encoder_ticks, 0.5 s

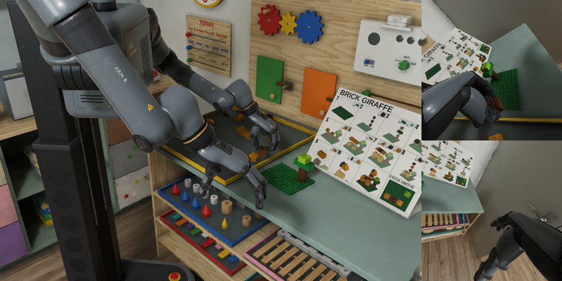R joints 1 147 -42 144 -17 -12 145, 395 -315 986, 0 0 -100, 100 0 0, 96, tips 17 -13 122, 29 106 123, 6 107 125, -18 107 121. L joints -3 55 -35 120 19 -49 39, 475 235 795, 0 -1 -100, -97 25 0, 25, tips 16 -24 123, 25 -65 125, 6 -66 124, -14 -43 56. Torso joints 680. Base. Camera 438 -987 1464, -11 88 -47, 99 12 -1
2062,3717,1569,3683,1855,1915,3701,96,17,-13,122,29,106,123,6,107,125,-18,107,121,2010,2678,1655,3408,2260,1492,2490,25,16,-24,123,25,-65,125,6,-66,124,-14,-43,56,680,0,0,2048

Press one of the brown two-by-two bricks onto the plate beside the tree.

2064,3717,1567,3684,1854,1915,3701,96,17,-13,122,29,106,124,6,107,125,-18,107,121,2283,2630,1473,3226,2544,1598,2155,10,22,-65,106,23,-42,116,6,-46,115,-13,-43,56,680,0,0,2048
